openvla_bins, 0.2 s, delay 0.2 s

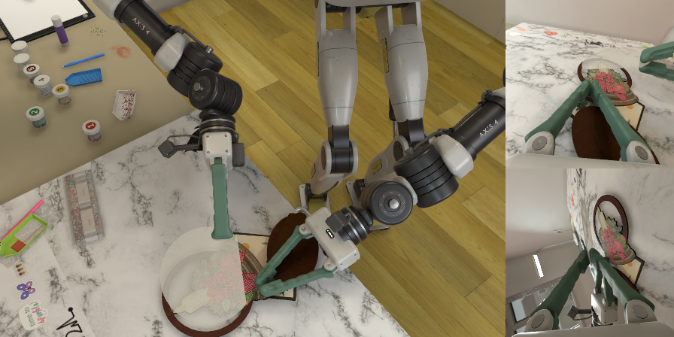R -51 107 818, 6 97 -25, -2 26 97, 0. L 20 197 830, -82 57 0, -48 -70 53, 0. Camera 801, 0 -61 -79

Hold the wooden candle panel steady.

131 132 134 128 128 128 0 128 128 128 128 128 128 0
